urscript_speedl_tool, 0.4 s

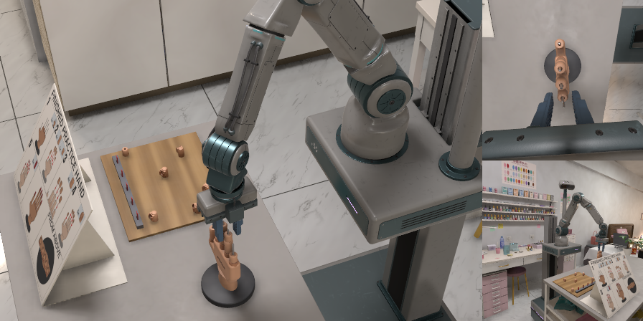R -44 1267 1051, 0 100 0, 90 0 44, 29. Base. Camera 1470, -1 71 70, 100 1 0

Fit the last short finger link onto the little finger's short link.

speedl(in_tool([0.157, -0.022, -0.091, 0.00, 0.00, 0.03]), a=5)
rq_move(188)
set_base([0.000, 0.000, 0.000])
